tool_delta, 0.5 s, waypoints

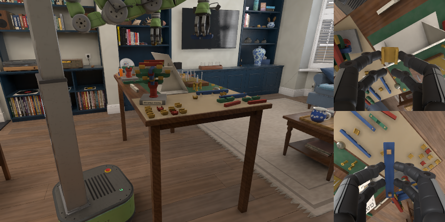R 190 -42 1142, 0 100 0, -46 0 -89, 13, tips 18 -14 146, 18 15 146, -18 15 146, -18 -14 146. L -72 -1 1424, 0 100 0, 18 0 98, 26, tips 18 21 146, 18 -21 146, -18 -11 143, -18 11 143. Base. Camera 1158, 0 33 94, 100 1 0

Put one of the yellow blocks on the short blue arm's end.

R499501499500500500487t500508497i500486494m500487495r500512495 L501499499500500500485t500494498i500509497m500500500r500500500 B605595595
